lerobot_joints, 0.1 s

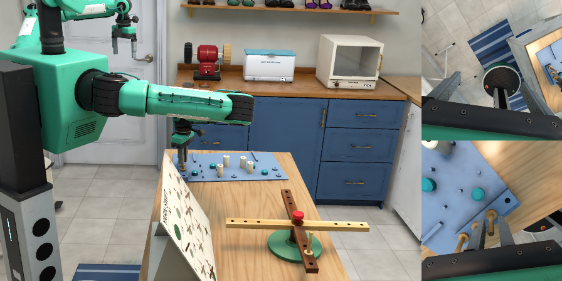R joints 81 50 -106 120 -107 73 -29, 454 -200 72, 1 0 -100, -98 -22 -1, 23. L joints 121 43 -103 96 -67 98 -129, 568 251 431, 0 0 -100, 0 -100 0, 110. Torso joints 727. Base. Camera -814 -1265 818, 75 55 -37, 60 -80 4
{"right_j1.pos": 81.1, "right_j2.pos": 49.9, "right_j3.pos": -105.6, "right_j4.pos": 119.8, "right_j5.pos": -106.6, "right_j6.pos": 73.2, "right_j7.pos": -29.3, "right_grip.pos": 21, "left_j1.pos": 121.2, "left_j2.pos": 43.3, "left_j3.pos": -102.8, "left_j4.pos": 95.7, "left_j5.pos": -67.1, "left_j6.pos": 97.5, "left_j7.pos": -128.8, "left_grip.pos": 100, "t1.pos": 726.7, "forward.pos": 0.0, "left.pos": 0.0, "turn_left.pos": 0.0}

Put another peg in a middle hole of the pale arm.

{"right_j1.pos": 81.1, "right_j2.pos": 49.8, "right_j3.pos": -105.5, "right_j4.pos": 119.6, "right_j5.pos": -106.0, "right_j6.pos": 73.3, "right_j7.pos": -29.7, "right_grip.pos": 0, "left_j1.pos": 121.2, "left_j2.pos": 43.2, "left_j3.pos": -102.8, "left_j4.pos": 95.6, "left_j5.pos": -67.1, "left_j6.pos": 97.5, "left_j7.pos": -128.8, "left_grip.pos": 100, "t1.pos": 726.6, "forward.pos": 0.0, "left.pos": 0.0, "turn_left.pos": 0.0}
